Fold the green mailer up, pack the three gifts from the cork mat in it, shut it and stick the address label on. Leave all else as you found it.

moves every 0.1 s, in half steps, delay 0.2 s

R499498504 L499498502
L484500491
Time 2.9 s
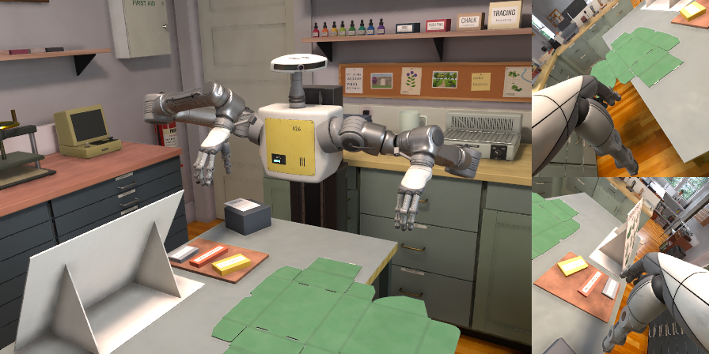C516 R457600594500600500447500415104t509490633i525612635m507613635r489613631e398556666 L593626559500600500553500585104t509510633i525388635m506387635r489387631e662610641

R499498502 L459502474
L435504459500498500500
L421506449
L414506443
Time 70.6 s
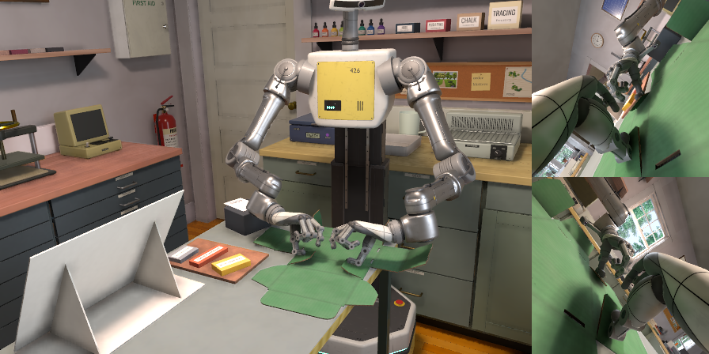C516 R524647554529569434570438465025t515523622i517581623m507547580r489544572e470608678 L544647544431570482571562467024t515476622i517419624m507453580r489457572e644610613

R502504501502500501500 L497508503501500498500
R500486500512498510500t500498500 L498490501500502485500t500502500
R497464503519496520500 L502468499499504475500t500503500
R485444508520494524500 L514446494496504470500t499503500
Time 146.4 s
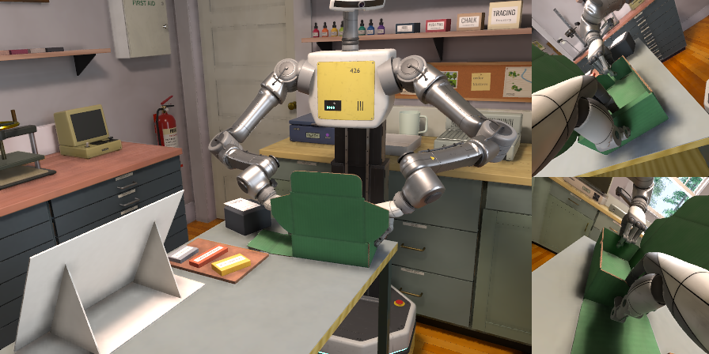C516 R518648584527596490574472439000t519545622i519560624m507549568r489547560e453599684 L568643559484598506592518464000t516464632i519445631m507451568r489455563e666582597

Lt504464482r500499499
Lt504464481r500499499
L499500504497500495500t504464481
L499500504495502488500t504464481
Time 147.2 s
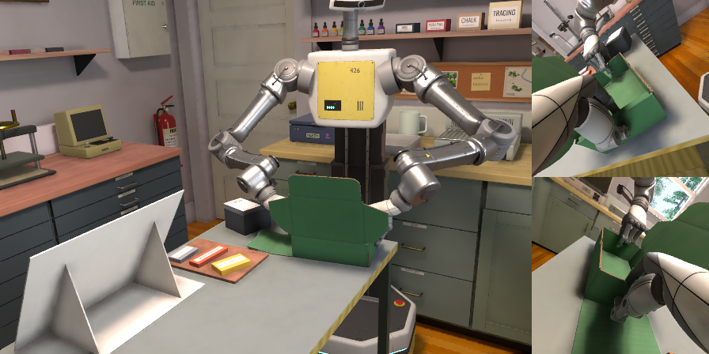C516 R518648584527596490574472439000t519545622i519560624m507549567r489547560e453599684 L568643560490599504592511463000t516463632i519444631m507451568r489454560e665580596

Rt502512495i502490496 Lt504464482
Lt504464482
Lt504464482
Lt504464482
Lt504464482
Lt504464482
Lt504464482
Lt504464482
Lt504464482i505525486
Lt504464482
Lt504464482
L499506502501500504500t504464482
L499514502504500509500t504464481
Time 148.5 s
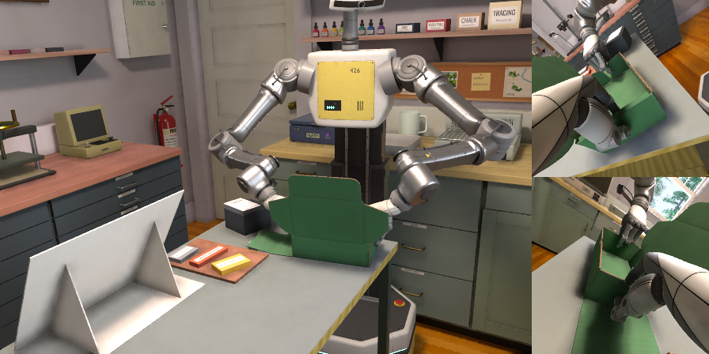C516 R518648584527596490574472439000t519545622i519561625m507549567r489547560e453599684 L568643559490599504592511464000t516463632i519444631m507451568r489454560e665580596

L498518501504500509500t504464482
L497524503t504464481
L497526503t504465483i506527484
R500504500 L495530503503500503500t504465483
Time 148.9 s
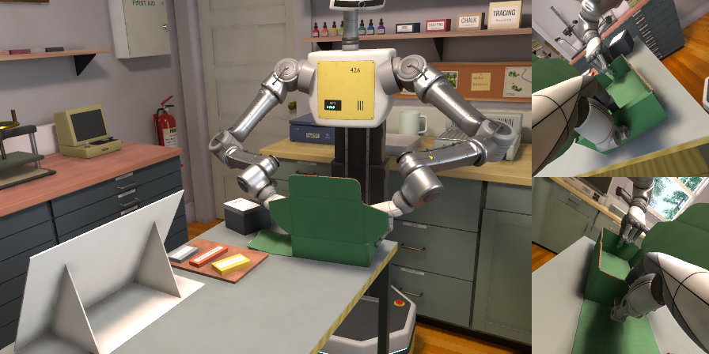C516 R518647584527596490574472439000t519545622i519561625m507549567r489547560e453599684 L568643559485599505592516464000t516463632i519444631m507451568r489454560e665581597

L495534503t504465483
L495538503t504464482
Lt504464482
L497538503t504464483
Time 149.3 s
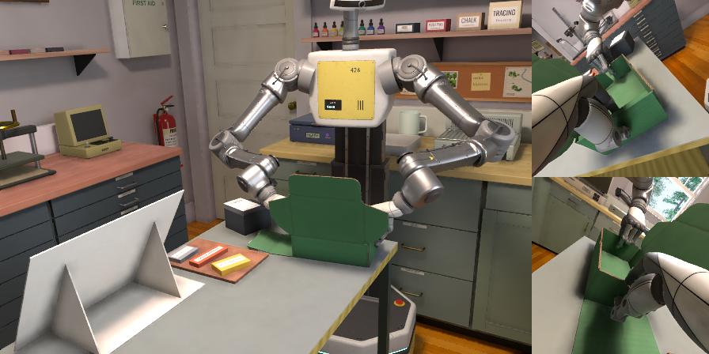C516 R518647584527596489574472439000t519545622i519561625m507549567r489547560e454599684 L568644559484599505592517464000t516464632i519445631m507450567r489454560e665582597

Lt504464483
Lt504464483
Lt504464483
Lt504465484i505524486
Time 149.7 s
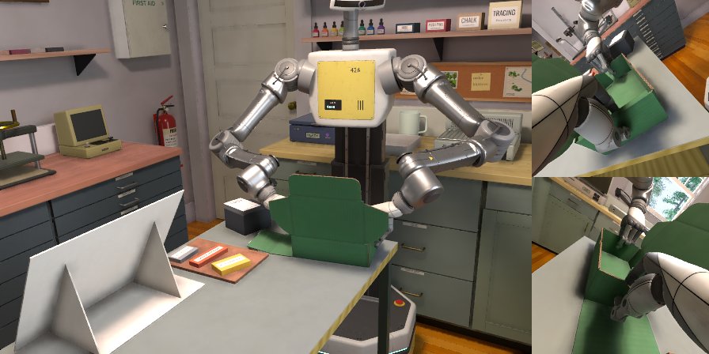C516 R518647584527596489574472439000t519545622i519561625m507549567r489547560e454599684 L568644559484599505592516464001t516465632i519446631m507450566r489454560e664582597

Lt503471488i504518490
Lt502476491i503514493
Lt501479493i502511495
L497536503t501481494i501509496
Lt501482495i501507497
Lt501483495i501506498
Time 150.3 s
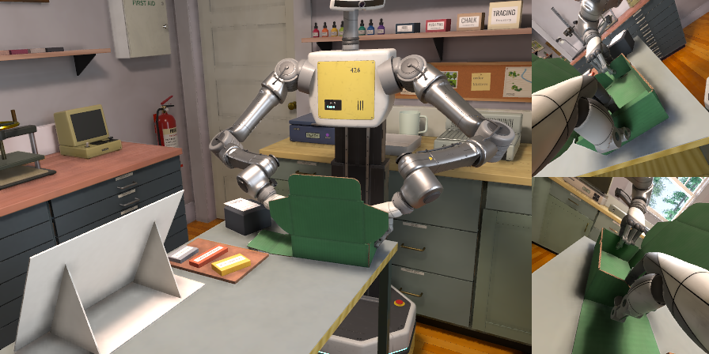C516 R518647584527596490574472439000t519545622i519561625m507549567r489547560e454599684 L567644560484599504592516464002t516466632i519446631m507450566r489454560e664582597

Lt501483495i501505498
Lt501483495
Lt501484496i501504499
Lt501484496
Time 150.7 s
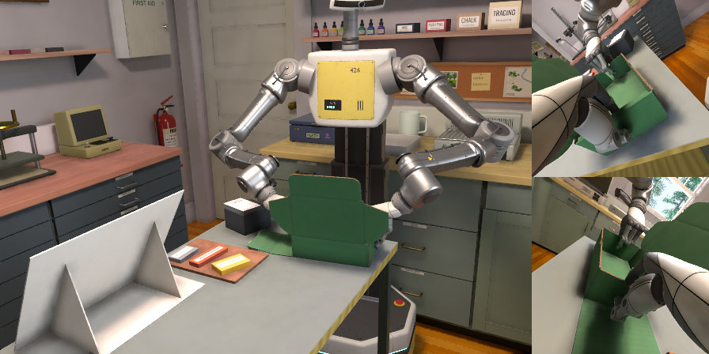C516 R517648584527596490574472439000t519545622i519561625m507549567r489547560e454599684 L567644560484599504592516464003t516468633i519447631m507451565r489454560e664583597

Lt501484496i500503499
L501528502t501484495
L501520502504500499500t501484495
L501512502503500497500t501484496
L501504502503500497500t501487497m500500503
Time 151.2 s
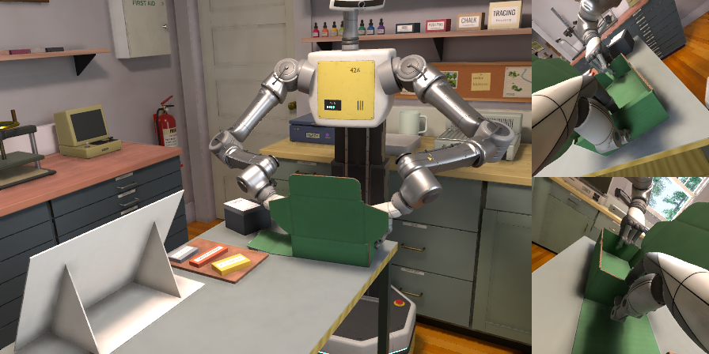C516 R517648584527596490574472439000t519545622i519561625m507549567r489547560e454599684 L567644560484599504592516464003t516468633i519447631m507451565r489454560e664583597

L499502502t500495499i500502499m500500501
Lt500501500i500501500
Lt500502500i500501500
Li500499500
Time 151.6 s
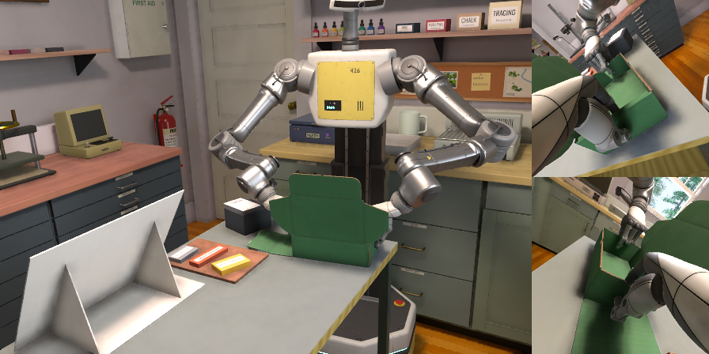C516 R518648584527596490574472439000t519545622i519561625m507549567r489547560e453599684 L567644559487599504592514464003t516467633i519445632m507450565r489454560e665582597

Lt500501500
Lt500502500i500495500m500501502r500501501
Lt500502500
Lr500500501
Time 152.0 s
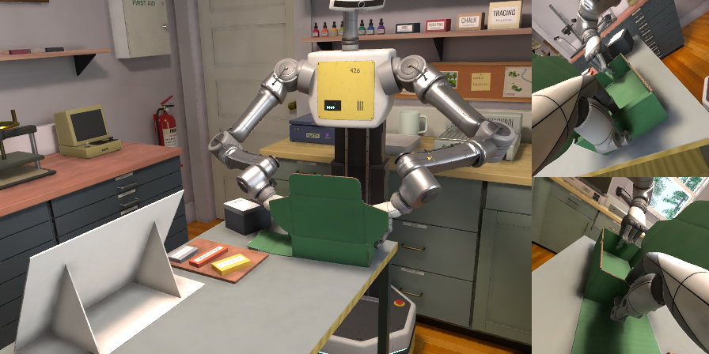C516 R518648584527596490574472439000t519545622i519561625m507549567r489547560e453599684 L567644560486599505592515464006t515470633i519444632m507450565r489454560e665582597

Lt500500499m500500503
Lt500499500i499500500
R501502502502500499500 Lt500498500
R500504500507500496500 L501504502
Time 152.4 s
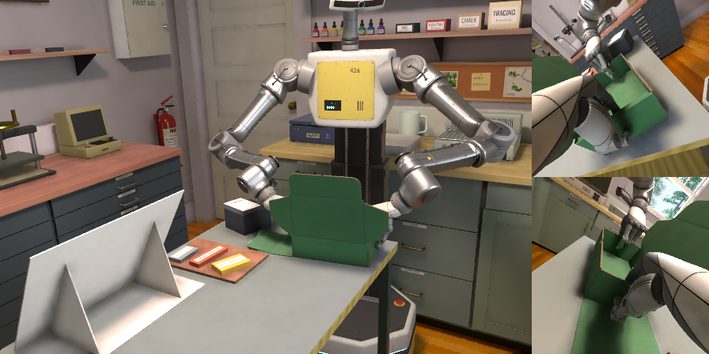C516 R518648584527596490574472439000t519545622i519561625m507549567r489547560e453599684 L567644560486599505592515464009t515471633i519440632m507451566r489454561e665582597

R500506500512500495500
R500506500512500495500 Li500501500m499501502
R500506500509502496500
hold
